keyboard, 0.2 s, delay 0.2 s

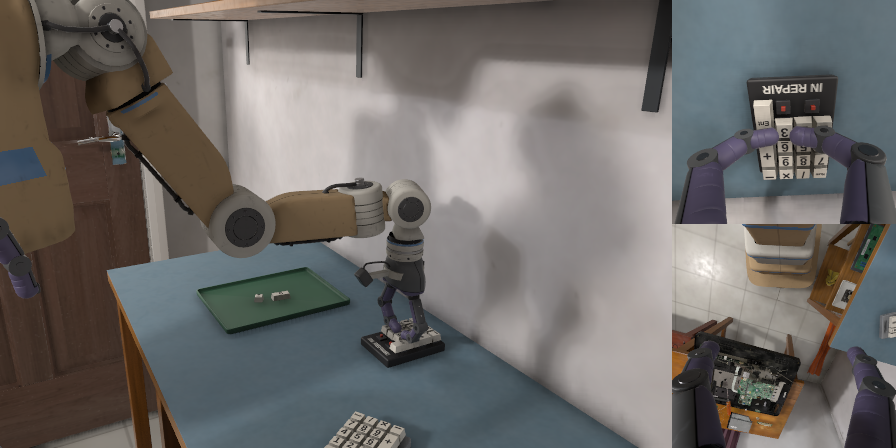R -291 178 355, 0 100 0, 72 0 69, 126, tips 0 -74 146, 0 74 147. L 111 484 866, 0 100 0, -47 0 88, 9, tips 0 13 130, 0 -12 131. Base. Camera 514, 0 31 95, 100 0 0

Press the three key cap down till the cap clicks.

L> z7 thumb 0 5 1 index 0 -4 1
